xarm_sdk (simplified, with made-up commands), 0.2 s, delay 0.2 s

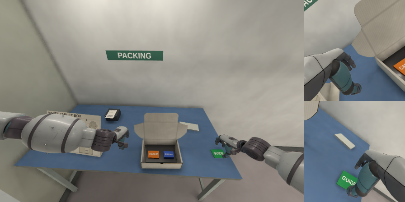R 639 -332 856, 2 0 -100, 95 30 2, 47, tips 22 12 153, 22 104 154, 9 55 93. L 459 316 933, 7 1 -100, -98 -20 -7, 61, tips 21 -17 153, 30 -99 154, 6 -99 154. Base. Head 17 36. Camera 131 25 1552, 78 23 -58, 29 -96 0
right.set_servo_cartesian([639.4, -331.8, 856.4, 179.0, 0.1, 107.4])
right.set_gripper_position(336)
right.move_thumb(21.8, 11.7, 153.1)
right.move_index(21.6, 103.7, 154.5)
right.move_middle(8.6, 54.6, 92.8)
left.set_servo_cartesian([459.3, 315.9, 932.6, -176.1, -0.2, -78.4])
left.set_gripper_position(439)
left.move_thumb(21.5, -17.0, 153.0)
left.move_index(30.1, -99.1, 154.1)
left.move_middle(5.7, -98.7, 154.1)
base.move(0.0, 0.0, 0.0)
head.move(16.6, 35.5)

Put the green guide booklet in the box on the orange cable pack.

right.set_servo_cartesian([639.0, -331.5, 852.5, 179.0, 0.1, 107.4])
right.set_gripper_position(337)
right.move_thumb(21.7, 11.7, 153.1)
right.move_index(21.5, 103.8, 154.0)
right.move_middle(8.2, 54.6, 92.9)
left.set_servo_cartesian([459.3, 316.0, 932.4, -176.1, -0.2, -78.4])
left.set_gripper_position(436)
left.move_thumb(21.3, -17.0, 153.0)
left.move_index(30.2, -99.2, 154.1)
left.move_middle(5.7, -98.6, 154.1)
base.move(-0.2, -0.1, 0.0)
